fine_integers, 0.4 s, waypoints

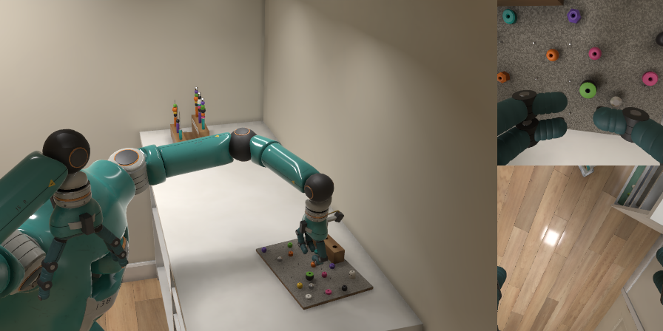R 278 -284 1166, -1 0 -100, 47 88 0, 126, tips 0 -75 146, 12 74 147, -12 74 147. L 579 297 885, -7 16 -98, 63 -76 -17, 20, tips 0 19 129, 12 -18 131, -12 -18 131. Base. Camera 804 -992 1772, -27 86 -43, 95 30 0
27842,-28404,116619,-7616,-30416,30,12610,0,-7489,14558,1152,7365,14673,-1151,7365,14673,57941,29667,88550,-27874,-10046,98,1951,0,1886,12940,1152,-1783,13085,-1151,-1766,13087,0,0,0

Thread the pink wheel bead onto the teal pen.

27831,-28404,116614,-7614,-30410,18,12610,0,-7487,14560,1152,7360,14675,-1151,7360,14675,63601,24806,84829,-29027,-4962,599,1964,0,1906,12946,1152,-1771,13064,-1152,-1692,13073,3,0,0
